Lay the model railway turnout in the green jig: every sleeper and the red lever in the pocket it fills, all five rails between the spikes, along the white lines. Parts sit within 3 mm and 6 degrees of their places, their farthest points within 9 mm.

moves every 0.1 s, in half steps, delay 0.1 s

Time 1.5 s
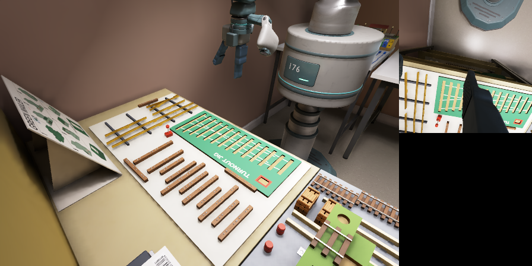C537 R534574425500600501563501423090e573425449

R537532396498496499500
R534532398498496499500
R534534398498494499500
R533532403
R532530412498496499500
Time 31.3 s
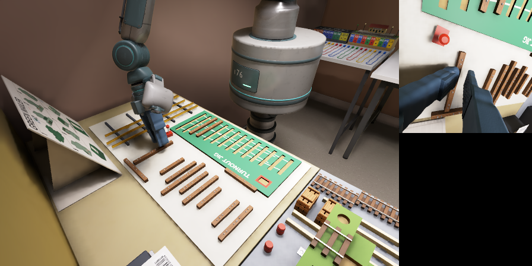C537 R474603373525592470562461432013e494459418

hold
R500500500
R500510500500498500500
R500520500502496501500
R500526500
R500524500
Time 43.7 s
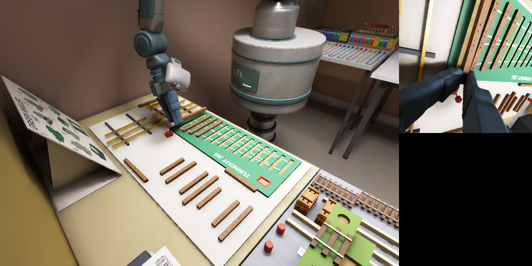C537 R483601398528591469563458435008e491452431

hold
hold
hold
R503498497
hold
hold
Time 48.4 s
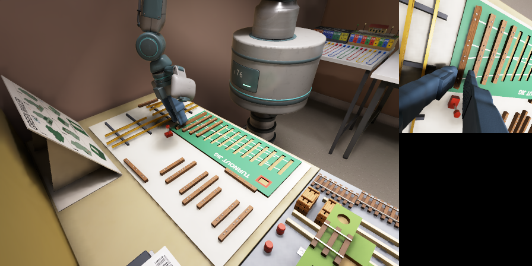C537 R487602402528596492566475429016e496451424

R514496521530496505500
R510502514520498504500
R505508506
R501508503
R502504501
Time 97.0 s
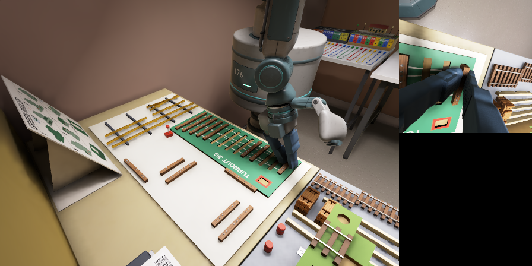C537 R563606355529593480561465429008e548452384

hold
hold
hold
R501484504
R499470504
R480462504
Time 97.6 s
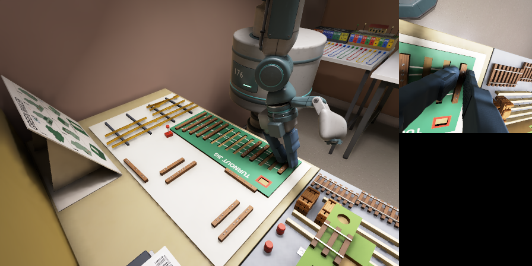C537 R563605355529594480561466429013e548451385

R455464503497500501500
R423476505
R401486507495500503500
R387494504495500503500
R387496504495500503500
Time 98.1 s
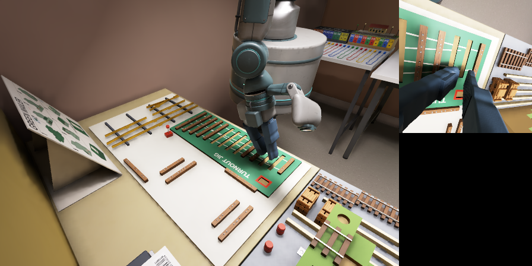C537 R546599356528593477562464430013e539446391

R387498504495500503500
R389498507494500505500
R387498506494500505500
R387496504494502505500
R387496504
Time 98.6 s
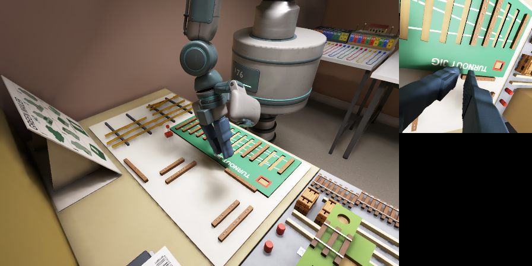C537 R516599356527592473563462432013e520449399

R391498506495502503500
R398502506494500505500
R411506503
R434512502497500503500
R456516501
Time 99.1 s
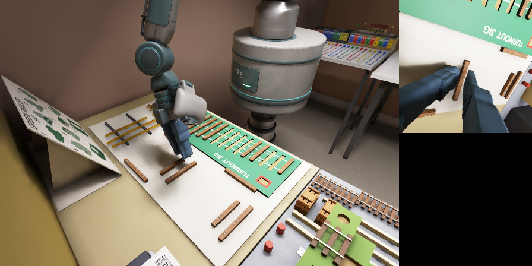C537 R490600356525592469563461433013e506455406

R480512502
hold
R501498503
hold
R501500503
R502510501500502500500
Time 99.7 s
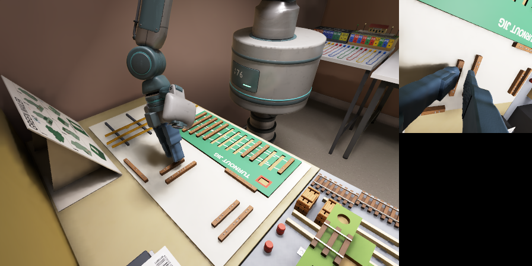C537 R486602357524592468563461433013e503458407

R503522499502502501500
R501528498
R500524500
R501516503
R501506503
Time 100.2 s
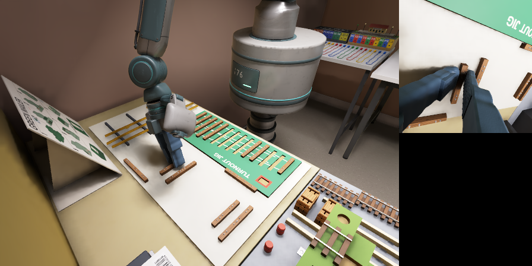C537 R486608356524592469563461432013e502462405

R501504503
hold
hold
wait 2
R502502501500500500497
hold
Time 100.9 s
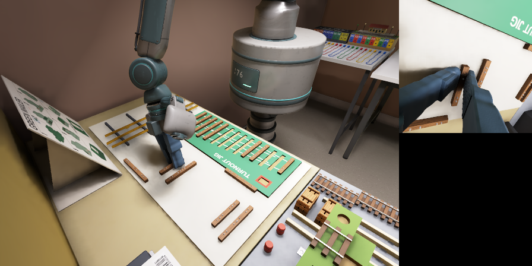C537 R486608357523592469563462432011e502463405

hold
R502500501498500499500
hold
R502500501498500499497
hold
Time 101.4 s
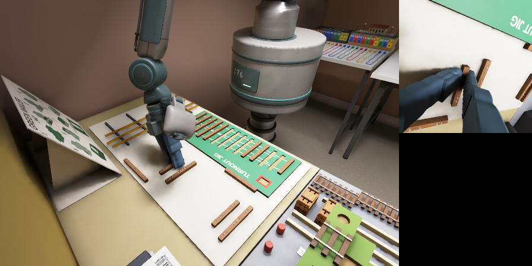C537 R486608356523592469563462432009e502463405

hold
R503480503
R505460504
R520448502
R541456502502500501500
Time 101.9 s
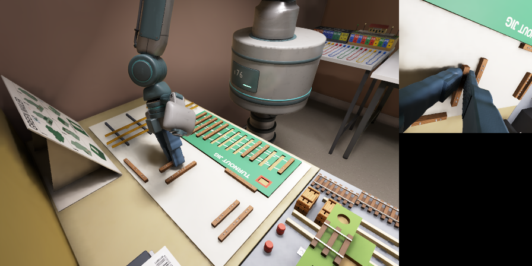C537 R486605357524592469562461432008e503460406

R570470503503500499500
R593484504503500499500
R605492506503500497500
R607496506
R606498504503500497500
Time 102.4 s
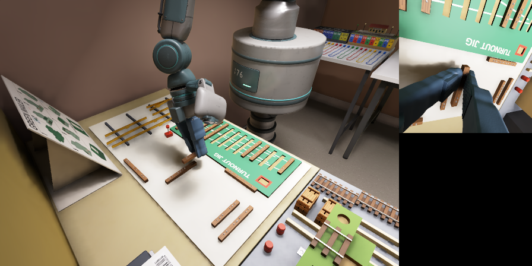C537 R505598357524593471562462431008e513450404

R608500505
R608498505
R607498506501500496500
R606498508503500497500
R605498506
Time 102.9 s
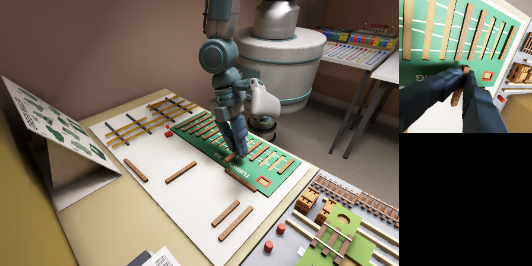C537 R532599359525593473562463430008e528446397

R599500506501498498500
R586504506501498496500
R565508506
R545512504501500498500
R522508503
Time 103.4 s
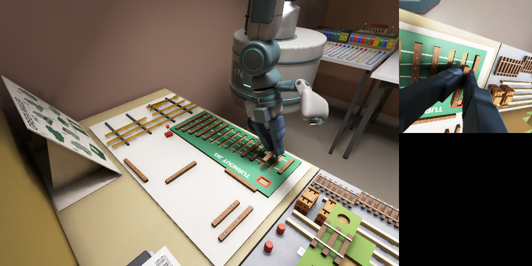C537 R555600360527593475562464430008e543446390

R508502502
hold
hold
R505508504505500497500
R507520504508498496500
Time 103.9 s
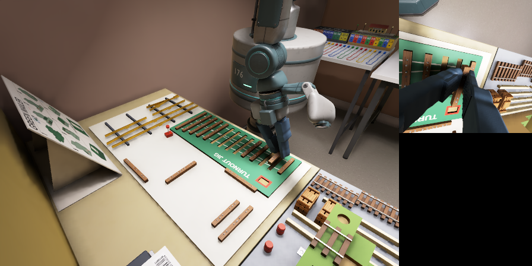C537 R558601360527593476561464430008e544447389

R505522504506498495500
R501516503
R501508504
R499502504
R499500502
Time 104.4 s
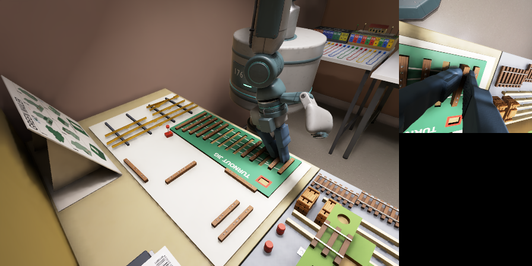C537 R559606360530593479561465429008e543451386

R499500502
R499500502
R497498501
hold
R499498502
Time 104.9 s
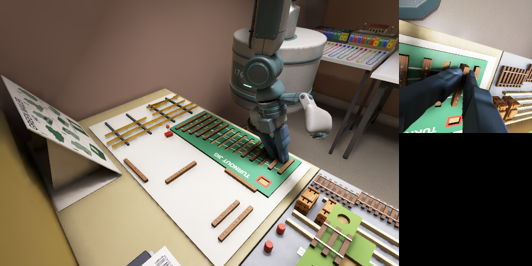C537 R559606360530593479561465429008e543452386

hold
hold
R501498503500500500505
hold
hold
hold
R499498502
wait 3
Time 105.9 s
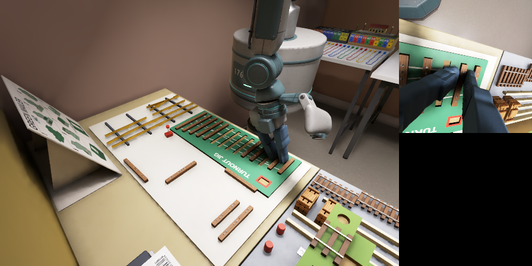C537 R558606360530593479561465429013e543452386

R501484503
R500472500
R487462488499500502500
R471466472497500501500
R447474450495500503500
R431486434495500503500
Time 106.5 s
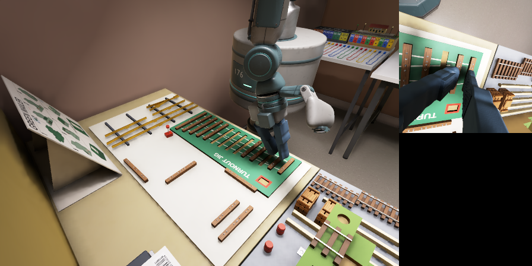C537 R556600357529593478561465429013e543447389

R423494425493500502500
R423496423492500504500
R423496423492502504500
R425496424492502504500
R430500430492500504500
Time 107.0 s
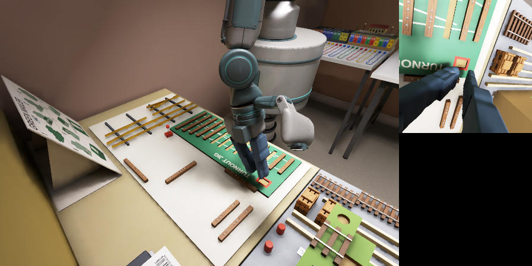C537 R537599337527593473562462431013e534451389

R438504438492500504500
R454512454
R471516472
R487510488497502501500
R497502497
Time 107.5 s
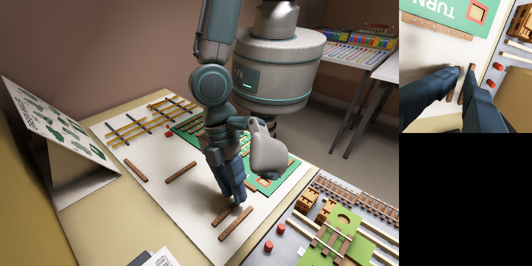C537 R523602323525592470562461433013e528460387

R501498503497500501500
hold
hold
R499508502502500501500
R501520503503500503500
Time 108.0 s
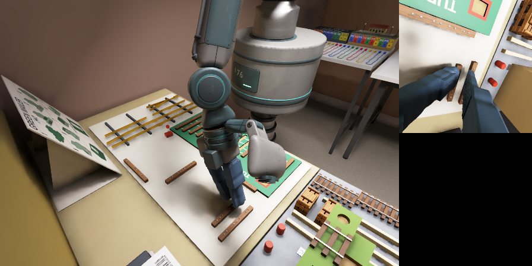C537 R522602322525592468562460433013e528461386

R501528503
R501524503
R499516504500500500500
R499506504
hold
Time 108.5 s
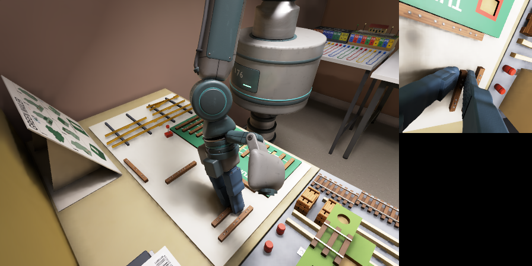C537 R522608322524592470563462432013e528466384

hold
R499500502500500500496
hold
hold
hold
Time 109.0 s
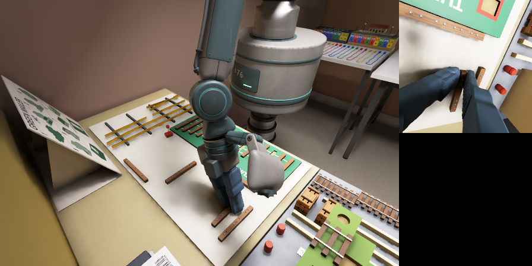C537 R522608322523593471563463432012e528466384

hold
hold
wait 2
R501478504
R503458505
R514448517
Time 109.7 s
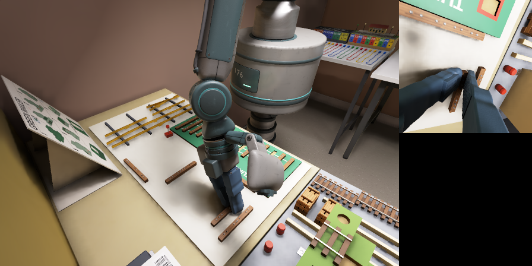C537 R522608322524593470563462432009e528465385

R527456534501500498500
R545470558503500499500
R560482576503500497500
R570492585503498497500
R570496585503498497500
